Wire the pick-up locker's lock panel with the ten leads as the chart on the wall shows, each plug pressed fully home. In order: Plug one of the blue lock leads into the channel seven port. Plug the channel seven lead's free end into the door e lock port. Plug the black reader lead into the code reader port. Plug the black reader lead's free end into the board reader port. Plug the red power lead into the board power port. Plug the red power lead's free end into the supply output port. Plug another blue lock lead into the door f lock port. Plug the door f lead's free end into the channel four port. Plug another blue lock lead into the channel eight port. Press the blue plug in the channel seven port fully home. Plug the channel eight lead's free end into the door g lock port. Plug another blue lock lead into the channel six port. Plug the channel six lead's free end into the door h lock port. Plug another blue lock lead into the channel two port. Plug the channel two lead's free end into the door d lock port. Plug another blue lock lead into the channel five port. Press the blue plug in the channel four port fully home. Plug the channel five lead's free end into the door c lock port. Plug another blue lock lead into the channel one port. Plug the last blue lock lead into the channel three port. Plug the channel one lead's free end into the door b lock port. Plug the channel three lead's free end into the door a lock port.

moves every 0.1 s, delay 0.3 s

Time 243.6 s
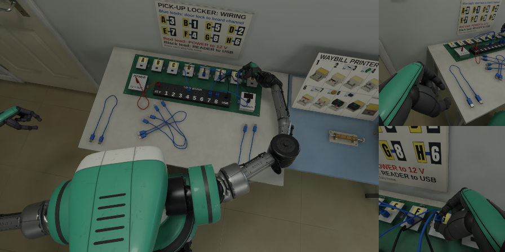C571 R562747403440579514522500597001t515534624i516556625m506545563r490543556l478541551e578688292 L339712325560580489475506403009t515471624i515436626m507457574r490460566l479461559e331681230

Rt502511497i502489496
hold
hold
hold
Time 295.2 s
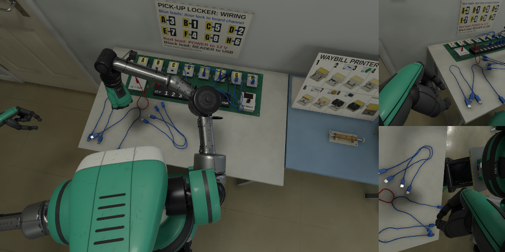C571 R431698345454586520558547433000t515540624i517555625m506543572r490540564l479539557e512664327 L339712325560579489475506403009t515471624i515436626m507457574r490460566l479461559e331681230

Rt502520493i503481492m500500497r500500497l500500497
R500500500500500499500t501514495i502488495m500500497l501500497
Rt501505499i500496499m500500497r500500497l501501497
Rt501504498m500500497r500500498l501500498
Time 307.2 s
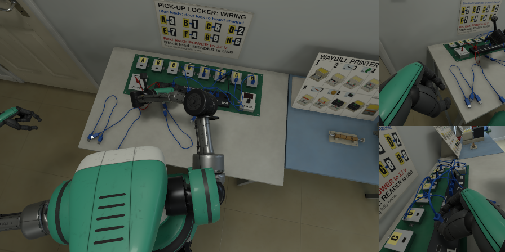C571 R476746387522562575597496476002t516536623i516561625m507545563r490543556l478542551e506676330 L339712325560580489475506403009t515471624i515436626m507457574r490460566l479461559e331681230

Rt500509497i501491497
hold
hold
hold
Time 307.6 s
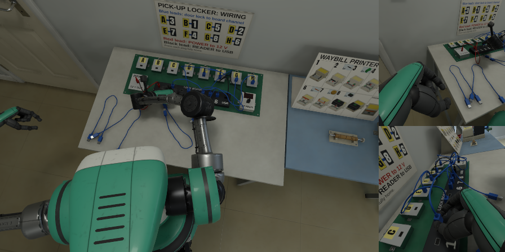C571 R476749387521562575597496476002t516536623i516561625m507545563r490543556l478542551e505679330 L339712325560580489475506403009t515471624i515436626m507457574r490460566l479461559e331681230

R504501502501499499500
R506503503501498498500
R505505502502498497500
R502505500
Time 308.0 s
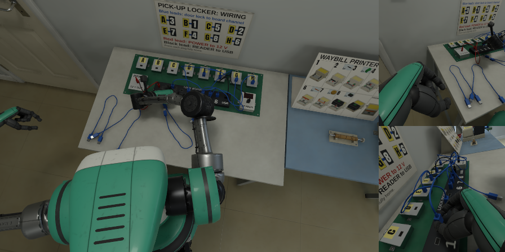C571 R476749388521562576597496477003t516535623i515561625m507545563r490543556l478542551e505679330 L339712325560580489475506403009t515471624i515436626m507457574r490460566l479461559e331681230

R500503500501499498500
hold
hold
hold
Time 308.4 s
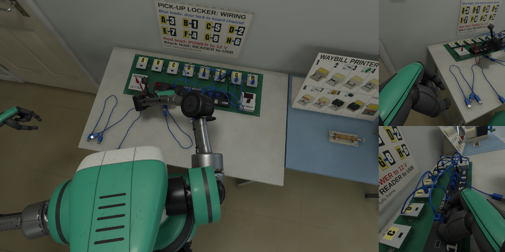C571 R478751388521560577597493479003t516535623i515561625m507545563r490543556l478542551e505680330 L339712325560580489475506403009t515471624i515436626m507457574r490460566l479461559e331681230

R500500499500501501500
R500501498
R500502499
R500504500
R500505500
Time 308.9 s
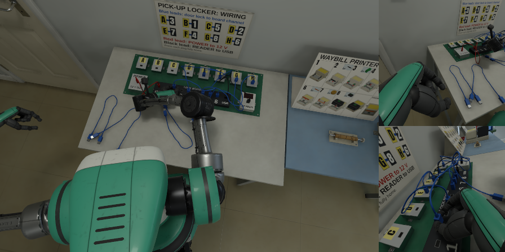C571 R478751388522560577597493478003t516535623i515561625m507545563r490543556l478542551e505680330 L339712325560580489475506403009t515471624i515436626m507457574r490460566l479461559e331681230

R500505500
Re496500500
Rt500512497i502487496
Rt500514496i502485495
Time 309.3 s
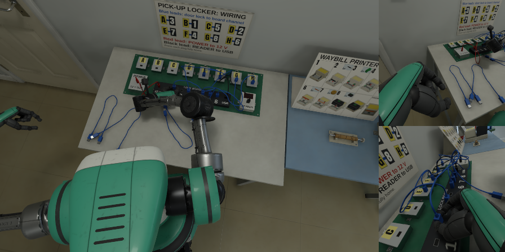C571 R478753388522560577597493478003t516535623i515561625m507545563r490543556l478542551e504681330 L339712325560580489475506403009t515471624i515436626m507457574r490460566l479461559e331681230

Rt500516494i503482493
Rt501522491i504477491
R500503500t502529486i506470485
R499504500499499500500
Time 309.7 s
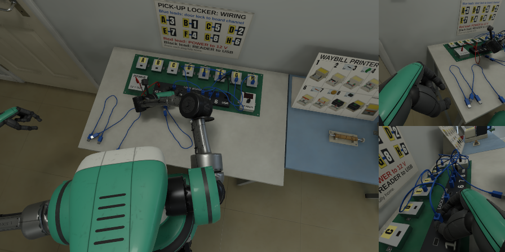C571 R477753388522560577597493478002t516536624i515561625m507545563r490543556l478542551e504681330 L339712325560580489475506403009t515471624i515436626m507457574r490460566l479461559e331681230

R498506501t502529486i506469485
R498508501
R498508501
R497510501
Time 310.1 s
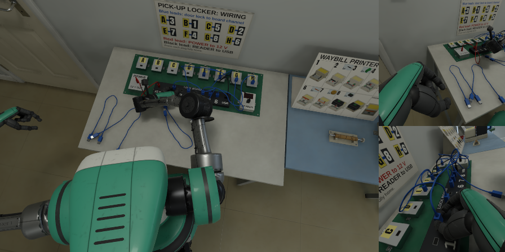C571 R477754388521560577597493478001t516537623i516561625m507545563r490543556l478542551e503681330 L339712325560580489475506403009t515471624i515436626m507457574r490460566l479461559e332681230

R497511501
R496512501
R497513502
R496512502
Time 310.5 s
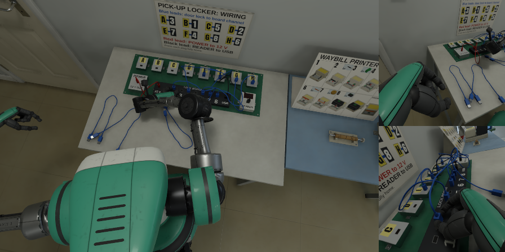C571 R477755388522559578597493478001t517538623i516562625m507545563r490543556l478542551e502683330 L339712325560580489475506403009t515471624i515436626m507457574r490460566l479461559e332681230

hold
hold
R497509501
hold
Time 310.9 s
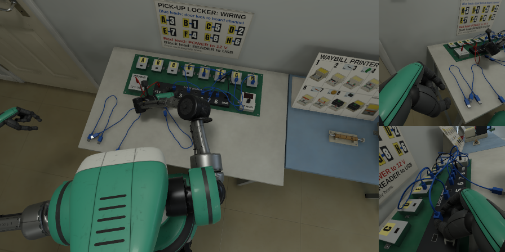C571 R477756388522559578597493478000t518539622i516563626m507545563r490543556l478542551e502684330 L339712325560580489475506403009t515471624i515436626m507457574r490460566l479461559e332681230

R498508501
R500505501
R502501500
R502499500
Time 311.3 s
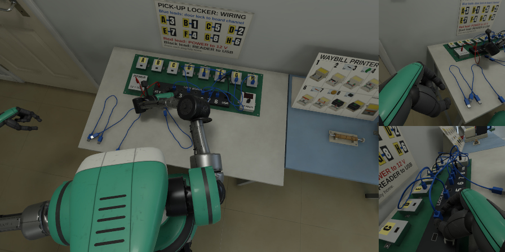C571 R477757388522559578597492478000t518540622i516564626m507545563r490543556l478542551e502684330 L339712325560580489475506403009t515471624i515436626m507457574r490460566l479461559e331681230

R501498500
hold
R500499500t502524489i505469487
Rt501517493i503477491m500501499l500501499
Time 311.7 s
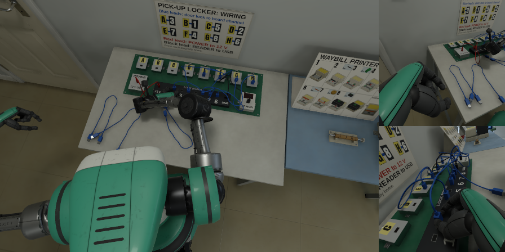C571 R477756388521560577597493479000t517539623i516563626m507545563r490543556l478542551e503683330 L339712325560579489475506403009t515471624i515436626m507457574r490460566l479461559e331681230

Rt500511496i502484495
Rt500508497i502488496
R501500500t500503499i501496499m500499501l500499500
R502500500t500501500i501500500l500499501
R503500499t501500500i500501500
R503499498t500500499i500502500
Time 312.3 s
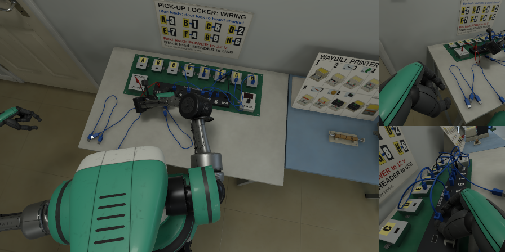C571 R477756388521560577597493479002t516537623i515563626m507545562r490543556l478542550e503682330 L339712325560580489475506403009t515471624i515436626m507457574r490460566l479461559e331681230

R501494494t500499499i500503500
R498486489t500498499i500504500
R496474483i500502500
R495465481t500498500m500500501r500499501l501500501
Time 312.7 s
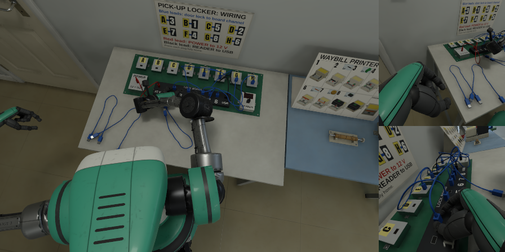C571 R478755387521560577597493479006t517533624i515565626m507544563r490543556l478542551e504681330 L339712325560579489475506403009t515471624i515436626m507457574r490460566l479461559e331681230

R496457483t499496501i500499500m500499506r500498504l501498503e508471496
R496452487r500499504l501497504e508468494
R497453490t499497501m500500506r500499507l501498505
R498460492t499498501m500501504r500499505
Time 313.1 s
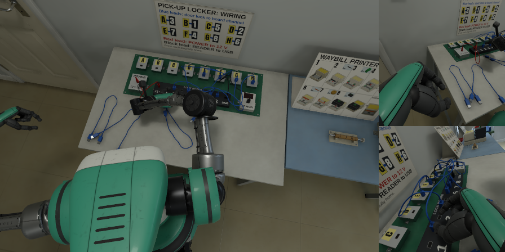C571 R476742380521560577598493479009t516531623i515567626m507544564r490542557l478541552e508672329 L339712325560579489475506403009t515471624i515436626m507457574r490460566l479461559e332681230

R499470495m499501504r500500504
R499478497r500500502l500500502e501483494
R499488498m500500502r500500502e498489496
Rm500500502l500500502e498495498
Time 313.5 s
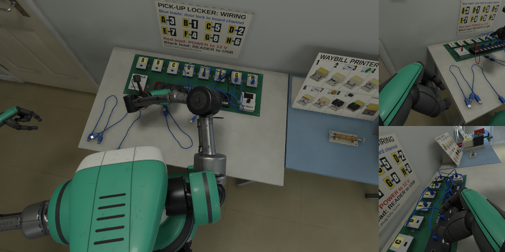C571 R475725377521560577598493479012t515528624i516567626m507544571r490541564l479539557e511663327 L339712325560579489475506403009t515471624i515436626m507457574r490460566l479461559e331681230

hold
Rm500500501
B500501500
B503509503
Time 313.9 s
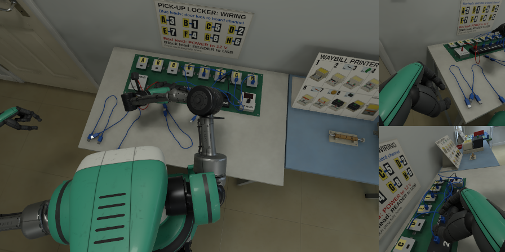C571 R475722376521560577597493479012t515528625i516567626m506544573r490541565l478539559e510660326 L339712325560580489475506403009t515471624i515436626m507457574r490460566l479461559e332681230

B508524507
B512537510
B513541511
B511536511
B507523507
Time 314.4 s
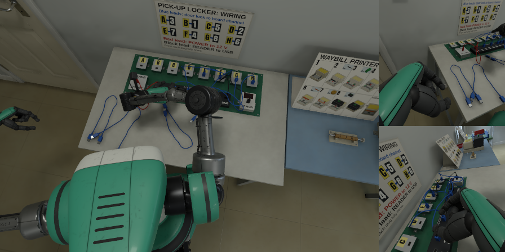C571 R469722377520560577598494480012t515528625i516567626m506544574r490541566l478539559e500660328 L334711325559580490476506403009t515471624i515436626m507457574r490460566l479461559e323681230

hold
hold
hold
hold
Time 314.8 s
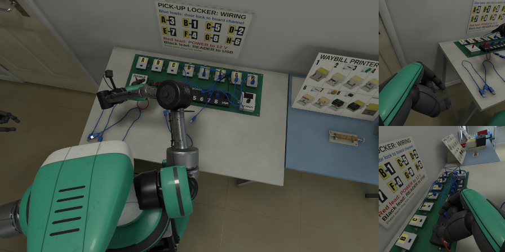C571 R449722380519560578598492482012t515528625i516567626m506544574r490541566l479539559e487660331 L315713324561579491478506403009t515471624i515436626m507457574r490460566l479461559e312681229

hold
hold
hold
hold
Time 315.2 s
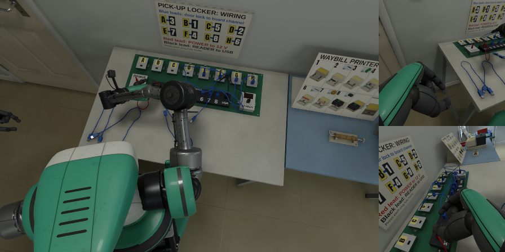C571 R451722380518560578598493482012t515528625i516567626m506544574r490541566l478539559e488660331 L317712324560580491478506403009t515471624i515436626m507457574r490460566l479461559e313681229

hold
hold
R506499497499503505500t500498500i500501500
R514498495498507512500t500496500i500503500e519493498
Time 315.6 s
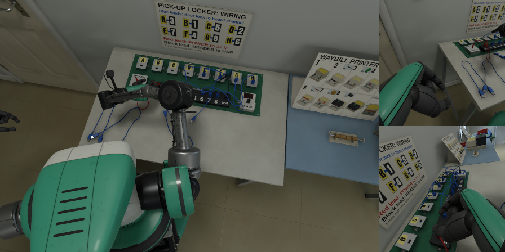C571 R451722380518560578598493482012t515528625i516567626m506544574r490541566l478539559e488660331 L317712324560580491478506403009t515471624i515436626m507457574r490460566l479461559e313681229

R521498493496511518500
R523499492495514522500i499502500
R524500492493518526500
R524499492492520527500
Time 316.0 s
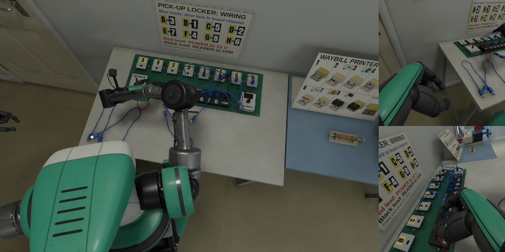C571 R453722379517563576597500478014t515526625i516568626m506544574r490541566l479539559e492659331 L316712324560579491478506403009t515471624i515436626m507457574r490460566l479461559e313681229

R524499493491522527500e546508491
R523499493490523527500e541507489
R521499493489524526500
R520499494489525524500
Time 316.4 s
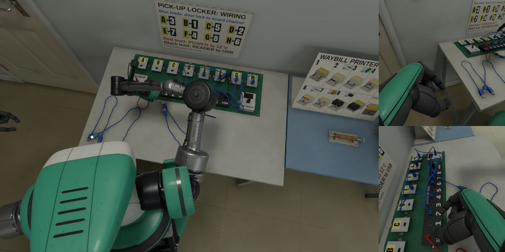C571 R464722375510575565581532450018t515524625i515569626m506544574r490541566l479539559e514660328 L317712324560579491478506403009t515471624i515436626m507457574r490460566l479461559e313681229

R520500494488526523500
R520500495487527522500
R519500495486528520500
R519500495486528519500e524512487
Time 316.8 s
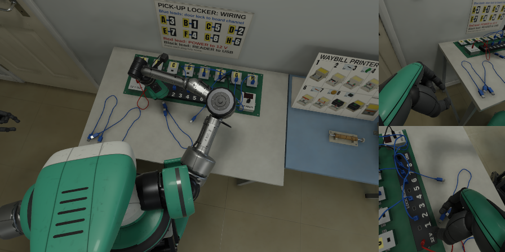C571 R472722371501586550543545422018t515524625i515569626m506544574r490541566l479539559e529665323 L317712324560579491478506403009t515471624i515436626m507457574r490460566l479461559e313681229

R519500495485529517500e523511485
R519500495485529516500e521512485
R518502495484530514500e520514485
R518501495483530513500e518511485
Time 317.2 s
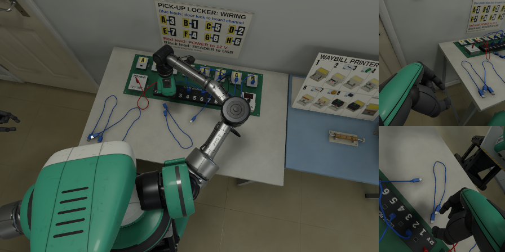C571 R479723368493594534496533406018t515524625i515569626m506544574r490541566l479539559e539670318 L317712324560579491478506403009t515471624i515436626m507457574r490460566l479461559e313681229

R518502495482530512500
R518502495482530510500
R518505495481530508500
R518505495480530507500
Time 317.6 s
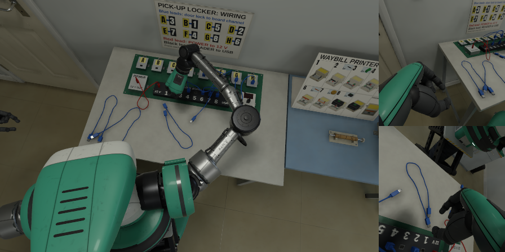C571 R486723366485598515451506413018t515524625i515569626m506544574r490541566l479539559e547675311 L317712324560580491478506403009t515471624i515436626m507457574r490460566l479461559e313681229

R518506495480530505500
R519507495479530503500
R518508495479530502500
R517511495478530500500
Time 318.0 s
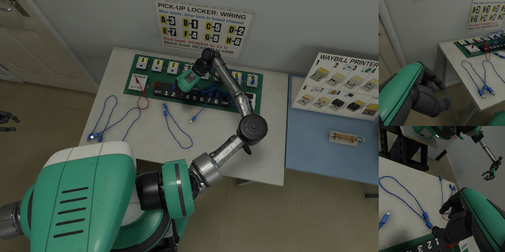C571 R493725363477597496420479444018t515524625i515569626m506544574r490541566l479539559e553681304 L317712324560580491478506403009t515471624i515436626m507457574r490460566l479461559e313681229

R515514496478529499500
R514517496477528497500
R512519497477527496500
R510522498477526494500
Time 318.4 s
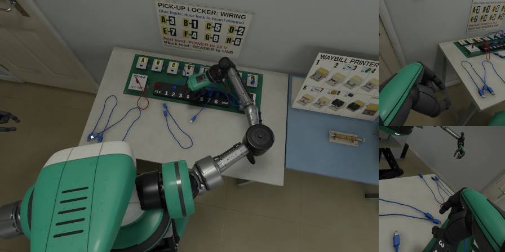C571 R500729360471593478406468491018t515524625i515569626m506544574r490541566l479539559e558684297 L317712324560580491478506403009t515471624i515436626m507457574r490460566l479461559e313681229

R508524498478525493500
R507526497479522493500
R505526496482518493500
R502525496486514494500
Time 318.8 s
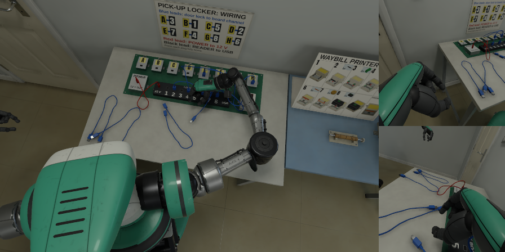C571 R504736359466586463408477532018t515524625i515569626m506544574r490541566l479539559e560686292 L317712324560580491478506403009t515471624i515436626m507457574r490460566l479461559e313681229

R498523495493508496500
R496520494
R497512495500500500500
R499505498
